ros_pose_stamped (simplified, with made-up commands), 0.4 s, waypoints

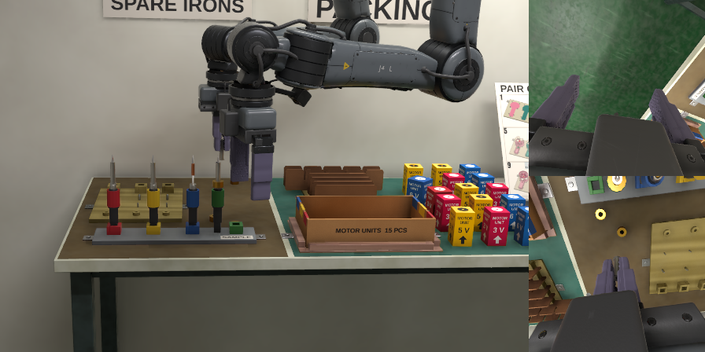R 312 -149 170, 0 -1 -100, 99 -16 0, 8. L 383 253 205, 0 0 -100, 0 -100 0, 94. Base. Camera 736 1310 528, -32 -91 -27, -94 33 3
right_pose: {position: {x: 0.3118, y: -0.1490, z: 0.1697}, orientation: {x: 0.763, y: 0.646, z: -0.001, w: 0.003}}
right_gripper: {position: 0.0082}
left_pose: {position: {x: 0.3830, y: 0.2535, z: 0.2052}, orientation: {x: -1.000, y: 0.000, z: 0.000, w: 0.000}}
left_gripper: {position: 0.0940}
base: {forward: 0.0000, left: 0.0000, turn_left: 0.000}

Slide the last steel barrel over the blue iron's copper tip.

right_pose: {position: {x: 0.3926, y: -0.0697, z: 0.2138}, orientation: {x: 0.712, y: 0.702, z: 0.001, w: 0.002}}
right_gripper: {position: 0.0058}
left_pose: {position: {x: 0.3832, y: 0.2538, z: 0.2053}, orientation: {x: -1.000, y: 0.000, z: 0.000, w: 0.000}}
